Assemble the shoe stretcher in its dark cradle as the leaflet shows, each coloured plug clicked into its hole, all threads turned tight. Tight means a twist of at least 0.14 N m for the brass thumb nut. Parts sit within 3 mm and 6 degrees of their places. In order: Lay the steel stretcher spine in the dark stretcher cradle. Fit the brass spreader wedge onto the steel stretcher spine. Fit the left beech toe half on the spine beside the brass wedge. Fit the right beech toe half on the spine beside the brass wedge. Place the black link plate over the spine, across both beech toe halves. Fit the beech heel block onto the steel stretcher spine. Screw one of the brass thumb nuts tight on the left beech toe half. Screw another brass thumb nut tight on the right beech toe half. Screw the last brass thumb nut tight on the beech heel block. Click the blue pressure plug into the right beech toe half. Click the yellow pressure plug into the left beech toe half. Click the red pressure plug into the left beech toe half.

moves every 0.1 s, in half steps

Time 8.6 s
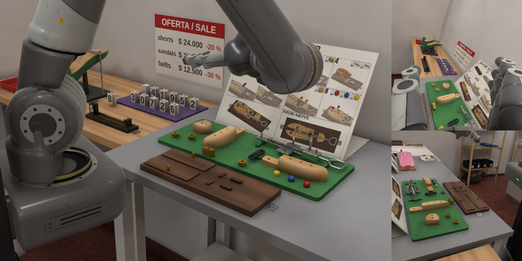C523 R520557503470507595589466531152t500408676i530590678m500590678r470590678e473480438

hold
Ri500503499r500503499
Ri500513494r500513494
Ri500520490r500520490
Ri500528482r500528482
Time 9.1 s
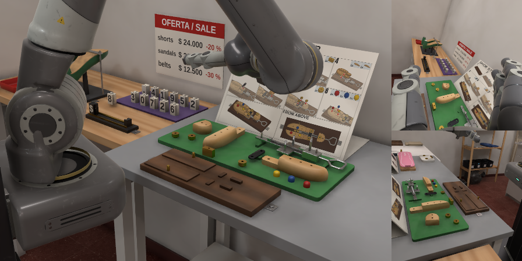C523 R520557503470507595589466531152t500408676i530605672m500590678r470605672e473480438

Ri500522485r500522485
Ri500515489r500515489
Ri500508494r500508494
hold
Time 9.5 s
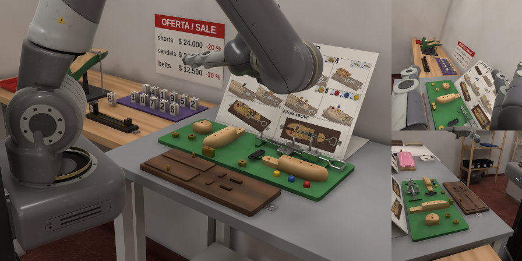C523 R520557503470507595589466531152t500407676i530624657m500590678r470624657e473480438

Rt500501500m500499500
R502502501497502501500t500509500m500491500
R508506503494506499500t500512500m500488500
R514512504489512498500t500511500m500489500
R518516504484516499500t500509499m500490499
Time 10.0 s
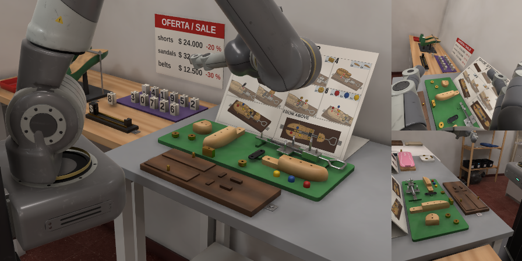C523 R522559503474511596590467528137t500418676i530624658m500579679r470624658e471480438

R526522507478522501500t500508499m500489499
R537528509469530500500t500507500m500489500
R542536512464536501500t500507500m500488500
R548538513460540503500t500507500m500488500
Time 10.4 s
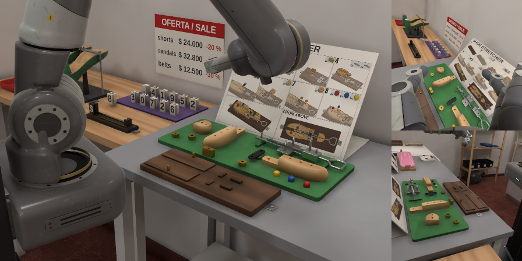C523 R529565506493531595595472516117t500426676i530624658m500566678r470624658e462477438

R552540516457540504500t500508500m500488500
R553542514456540506500t500508500m500488500
R550540514460540508500t500508499m500488499
R550536514461538509500t500509500m500488495
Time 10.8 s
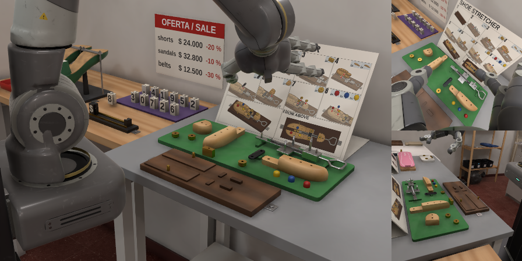C523 R541575509516558580598480495094t500434676i530624658m500551678r470624658e453475438

R547534515463534510500t500509500m500488489
R543532515468530510500t500510500m500486483
R541530514469526512500t500510500m500490487
R541530514471526513500t500510500m500497493
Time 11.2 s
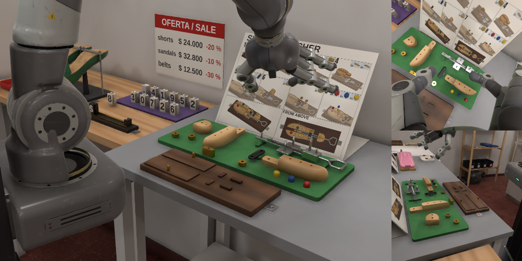C523 R551583511525577559596486478066t500445676i530624658m500534662r470624658e456476442

R543532515471526513500t500511493m500498498e534512547
R544534516470526514500t500512488e539518562
R549538519468528520500t500512484e552528579
R555542518466532524500t500510489
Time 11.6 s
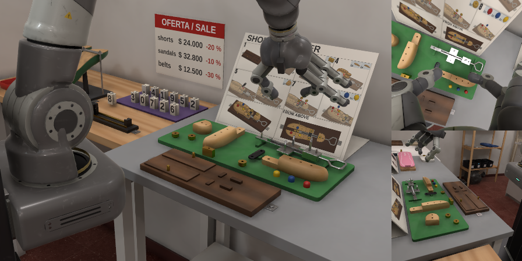C523 R561591514523591535592492461050t500459666i530624658m500532660r470624658e466480455

R558546517465532526500t500505499i500499500m500494498r500499500
R557548519468530525500t500496504i500501499m500500499r500501499
R553554517473526525500t500499499m500501500e585580583
R548558513477522526500t500501495
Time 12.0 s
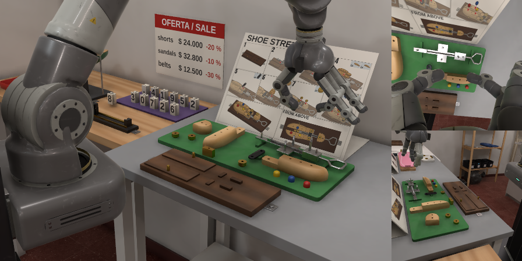C523 R573601518509599509582498442046t500462663i530621660m500531659r470621660e483495476

R534560507484516518500t500503497m500497500
R518560504492508509500t500506499i500499501m500489496r500499501
R506550501498504503500t500499500i500502498m500500501r500502498
R503540499t500501498i500503497m500504501r500503497
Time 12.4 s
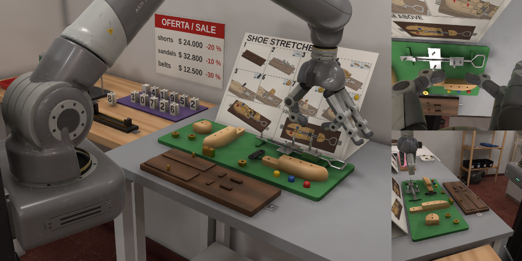C523 R578614519499600500576501435036t500466660i530622660m500525658r470622660e493508484

R500526500
R498516499i500504496r500504496
R500508500
hold
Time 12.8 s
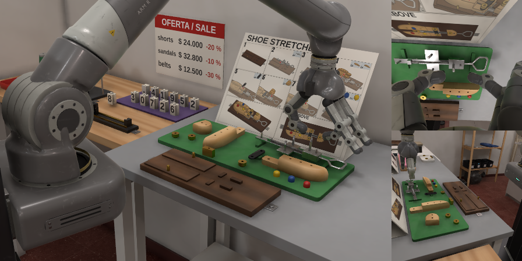C523 R578619519500600500576501436043t500466658i530622659m500532660r470622659e494509484

Ri500504496r500504496
hold
hold
R500504500i500503497r500503497
R502512501
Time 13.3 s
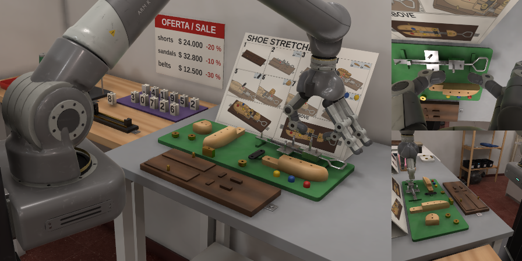C523 R578619519500600500576501436043t500466658i530622660m500532660r470622660e494509484

R504526500
R504536500i500503497r500503497
R503540499498500499500
R500538500
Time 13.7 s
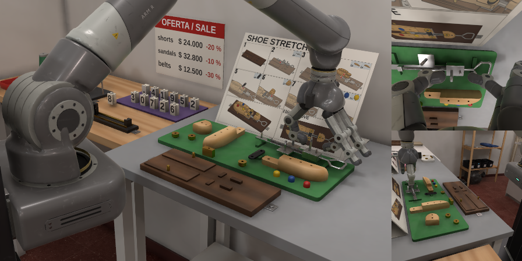C523 R579627519500600500576500436043t500466658i530621661m500532660r470621661e497513486

R499526502i500503497r500503497
R500516500t500504500i500504496m500497500r500504496
R500508500t500506500m500495500
R500504500
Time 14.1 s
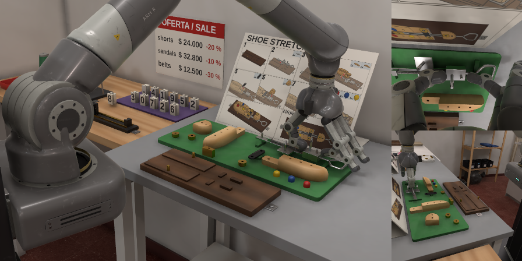C523 R578630519500600500576500436037t500469658i530620661m500529660r470620661e497514487

Rt500499500m500495500
Rm500495500
Rt500500499m500497499
Rt500503499i500503498m500496498r500503498
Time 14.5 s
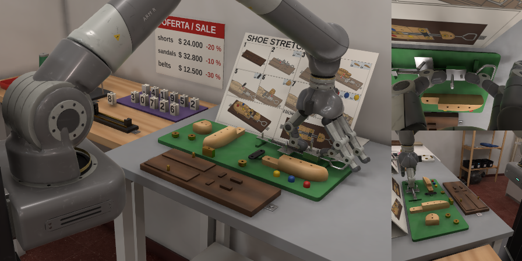C523 R579630519500600500576500435034t500468657i530620661m500526660r470620661e498514487

Rt500505499i500501499m500496498r500501499
Rm500495498
Ri500499501m500494497r500499501
Rt500504499i500496503m500492497r500496503
Ri500495504r500495504
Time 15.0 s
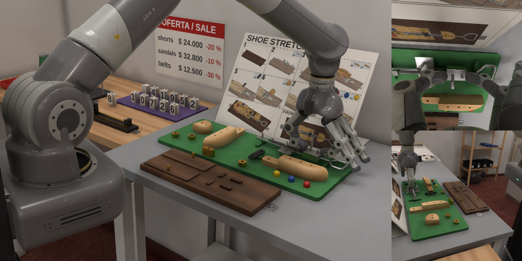C523 R579630519500600500576500436034t500470658i530620661m500527660r470620661e498514487

Rt500505498i500497502m500491496r500497502
Rt500506498i500496503m500490496r500496503
Ri500496503m500489496r500496503
Rt500507498i500494504m500488495r500494504
R500498500
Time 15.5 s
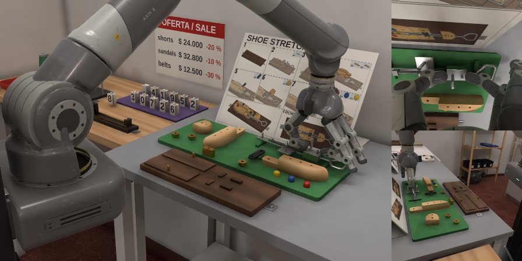C523 R579630519500600500576500435034t500470658i530613666m500527660r470613666e498514487

R500496500t500508497i500496502m500487494r500496502
Ri500496502m500486494r500496502
Rt500509496i500496502m500485493r500496502
hold
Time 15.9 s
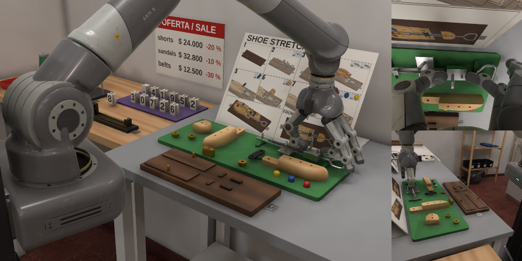C523 R579630519500600500576500436034t500470658i530607670m500527660r470607670e497514487

Rt500510496i500497502m500483493r500497502
hold
Rt500511495i500496502m500482491r500496502
hold
Rt500512495i500496502m500480490r500496502
hold
Rt500513494i500497502m500479489r500497502
hold
Rt500514493i500496502m500478488r500496502
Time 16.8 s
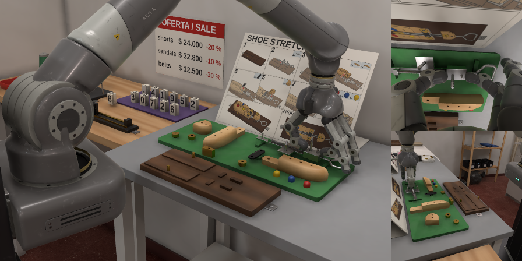C523 R579630519500600500576500436033t500470658i530600674m500526661r470600674e497514487

R498498499
R500488500t500515493i500496502m500477487r500496502
R498474499
R486456492
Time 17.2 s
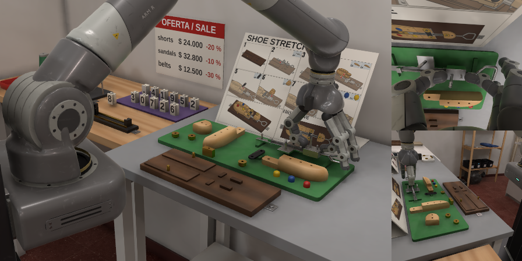C523 R578626519500600500576499436033t500469659i530596676m500526660r470596676e497513486

R469444481
R442452464i500499501m500478490r500499501
R418474449
R406490444
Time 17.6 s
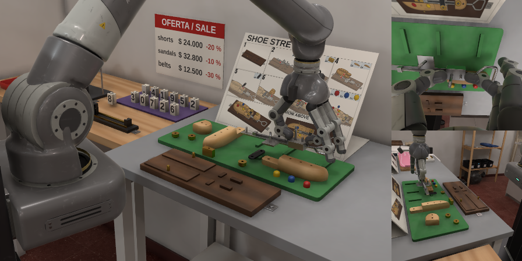C523 R564619510501600500577499436033t500469660i530595676m500525660r470595676e486500481

R404496443
R404498443
R404498443500500504500
R402498442
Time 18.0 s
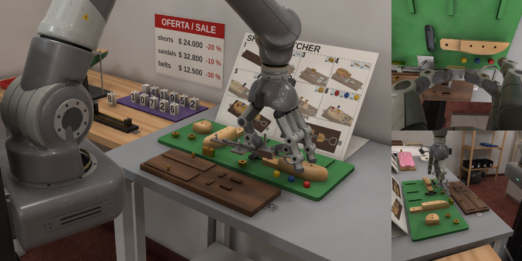C523 R543618497500600500577500436033t500469660i530595677m500525660r470595677e473488471

R404502443
R414508449
R426512456t500517490m500479490
R449514468
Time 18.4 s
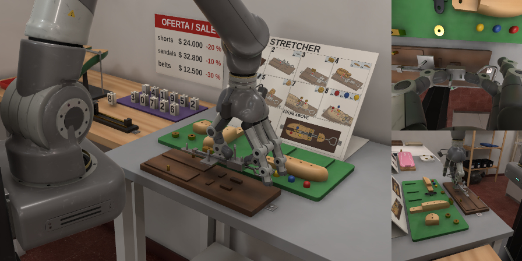C523 R525621486500600500577500436033t500469660i530595677m500525660r470595677e463481460

R469514481
R488510493501500503500
R497502498
hold
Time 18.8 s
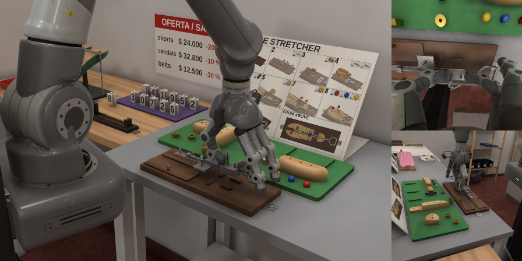C523 R523623485499600500577501436033t500469660i530595677m500525660r470595677e462480459

hold
hold
R501500498501500503500
R502500497501500506500
R502500497
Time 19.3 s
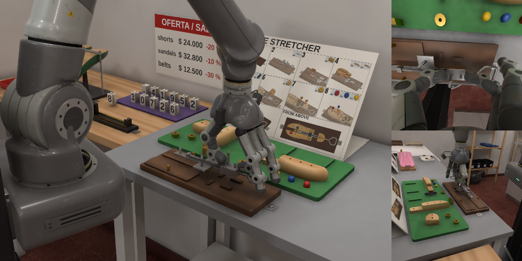C523 R523623484498600501577502436033t500469660i530595677m500525660r470595677e463481459

R500502496501502506500
R499506497
R501508498m500480491
R500508500
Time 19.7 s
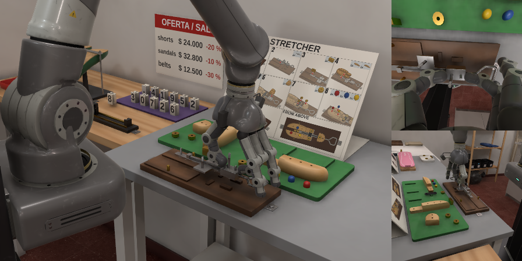C523 R523624484495600501576504435033t500469660i530595677m500525660r470595677e465481460

R498508499
R500510500
R500510500
R500508500
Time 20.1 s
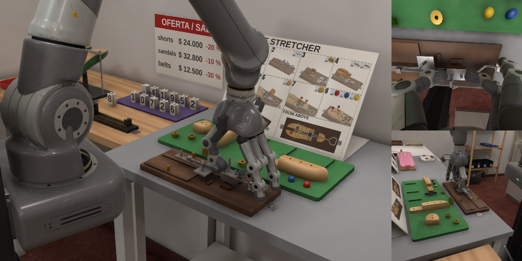C523 R523627484495600501576504435033t500470659i530595677m500526661r470595677e466482462

R500508500
R500510500
R500510500
R498508499
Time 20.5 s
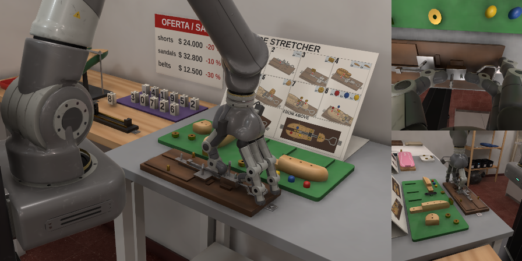C523 R523629484495600501576504435033t500470659i530595677m500526661r470595677e468483463

R498508499
hold
R500496500502500501500
R501496498
